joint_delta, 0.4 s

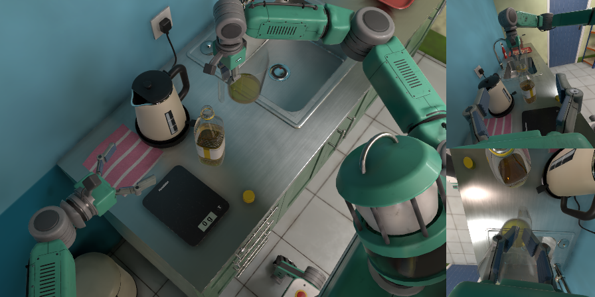R joints 96 37 97 79 -87 -100 -34, 600 -277 257, 0 3 -100, 97 -22 0, 9. L joints 107 37 64 79 13 -54 82, 594 90 354, -6 -98 -17, -100 6 0, 108. Torso joints 437. Base. Camera 184 277 1182, 29 -35 -89, -81 -59 -2

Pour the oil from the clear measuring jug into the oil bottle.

R538522541470529537674491 L502501500501500499501500 T499 B500500500
